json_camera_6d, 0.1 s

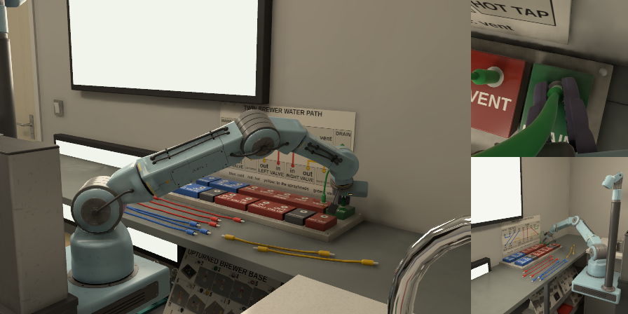R 339 139 1423, 17 64 75, 96 5 -27, 12. Base. Camera 474, 2 -98 -19
{"arm": {"position": [0.339, 0.139, 1.423], "rotation": [0.213, -0.767, 0.605, 0.961, 0.054, -0.270], "gripper": 0.012}, "base": [0.000, 0.000, 0.000]}

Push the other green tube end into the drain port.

{"arm": {"position": [0.339, 0.170, 1.428], "rotation": [0.226, -0.752, 0.620, 0.961, 0.069, -0.266], "gripper": 0.000}, "base": [0.000, 0.000, 0.000]}
